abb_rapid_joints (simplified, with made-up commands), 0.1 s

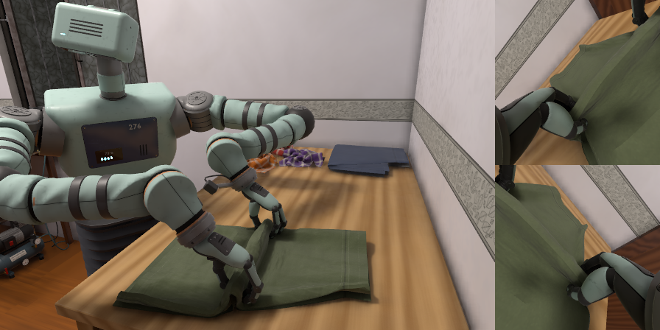R joints 95 25 -66 69 82 -66 42, 650 78 794, 0 0 -100, 74 67 0, 15, tips 14 33 101, 17 56 104, 4 63 104. L joints 80 66 -66 126 95 -130 162, 516 223 794, 0 0 -100, -77 -64 0, 6, tips 15 -34 102, 18 -52 104, 3 -54 104. Torso joints 117. Base. Camera 1046 -102 1160, -84 45 -31, 49 87 -4
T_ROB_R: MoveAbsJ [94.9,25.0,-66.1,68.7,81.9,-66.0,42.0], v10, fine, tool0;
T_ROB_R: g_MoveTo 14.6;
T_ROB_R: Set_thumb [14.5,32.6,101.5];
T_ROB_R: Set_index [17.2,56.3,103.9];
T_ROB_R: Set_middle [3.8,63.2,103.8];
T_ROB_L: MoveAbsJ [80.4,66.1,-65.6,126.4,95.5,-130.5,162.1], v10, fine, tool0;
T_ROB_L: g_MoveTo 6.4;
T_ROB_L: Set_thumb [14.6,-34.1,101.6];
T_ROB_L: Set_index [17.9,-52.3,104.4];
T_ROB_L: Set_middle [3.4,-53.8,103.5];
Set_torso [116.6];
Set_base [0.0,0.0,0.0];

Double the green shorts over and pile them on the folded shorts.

T_ROB_R: MoveAbsJ [94.9,24.9,-66.2,68.4,81.8,-66.0,41.8], v20, fine, tool0;
T_ROB_R: g_MoveTo 55.8;
T_ROB_R: Set_thumb [12.4,3.0,104.2];
T_ROB_R: Set_index [17.7,75.6,105.0];
T_ROB_R: Set_middle [3.8,76.0,104.9];
T_ROB_L: MoveAbsJ [80.1,66.1,-65.5,126.3,95.3,-130.1,161.8], v20, fine, tool0;
T_ROB_L: g_MoveTo 52.4;
T_ROB_L: Set_thumb [12.5,-3.3,104.6];
T_ROB_L: Set_index [17.9,-76.0,105.3];
T_ROB_L: Set_middle [3.4,-72.3,105.5];
